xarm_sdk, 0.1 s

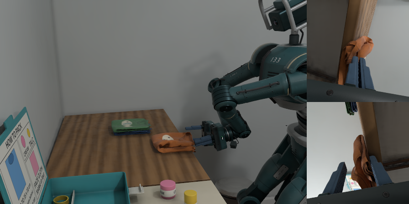R 453 -115 23, 99 14 3, 2 2 -100, 47. L 423 0 24, 97 14 -21, 21 2 98, 2. Base. Camera 610 1450 579, 0 -97 -24, -100 1 -3
right.set_servo_cartesian([452.7, -115.0, 23.1, -88.5, 0.9, -82.0])
right.set_gripper_position(363)
left.set_servo_cartesian([423.1, 0.3, 23.9, 101.9, -0.3, 98.2])
left.set_gripper_position(16)
base.move(0.0, 0.0, 0.0)

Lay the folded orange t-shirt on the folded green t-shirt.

right.set_servo_cartesian([455.9, -113.6, 23.4, -88.6, 0.9, -82.1])
left.set_servo_cartesian([423.2, 0.4, 24.2, 101.9, -0.3, 98.2])
left.set_gripper_position(0)
